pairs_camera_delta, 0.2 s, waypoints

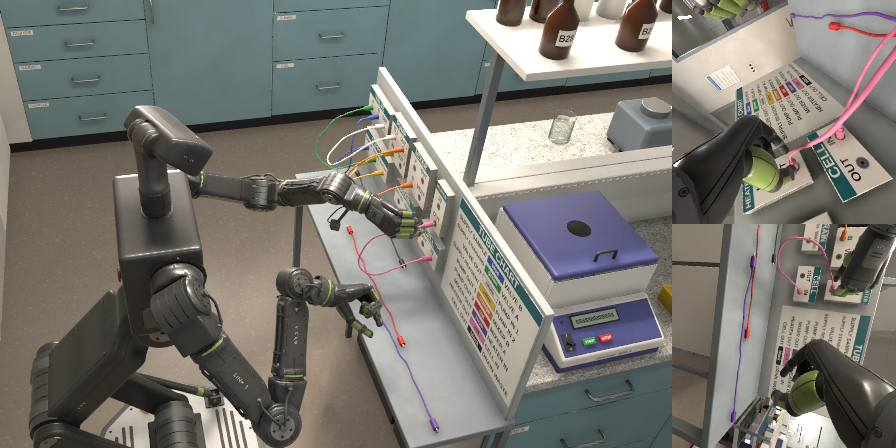R 83 231 1616, 61 79 7, 58 -51 64, 12, tips 15 28 124, 15 66 125, 6 44 74, -10 41 66, -22 39 60. L 202 5 1780, 90 6 43, -29 -65 70, 10, tips 15 -29 124, 15 -64 126, 6 -44 72, -10 -41 64, -22 -39 59. Base. Camera 1373, 7 -75 -66

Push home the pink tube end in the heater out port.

R: position x=+0 y=+0 z=+0 grip=-1 thumb thumb_x=+0 thumb_y=-1 thumb_z=+0 index index_x=+0 index_y=+0 index_z=+0 middle middle_x=+0 middle_y=+0 middle_z=+0 ring ring_x=+0 ring_y=+0 ring_z=-1 little little_x=+0 little_y=+0 little_z=+0 | L: position x=+0 y=+0 z=+1 rotation rx=+0.0 ry=+0.0 rz=+0.0 grip=-1 thumb thumb_x=-1 thumb_y=-2 thumb_z=+0 index index_x=+0 index_y=+3 index_z=+0 middle middle_x=+0 middle_y=+0 middle_z=+2 ring ring_x=+0 ring_y=+1 ring_z=+2 little little_x=+0 little_y=+0 little_z=+0 | base forward=+0 left=+0 turn_left=+0.0
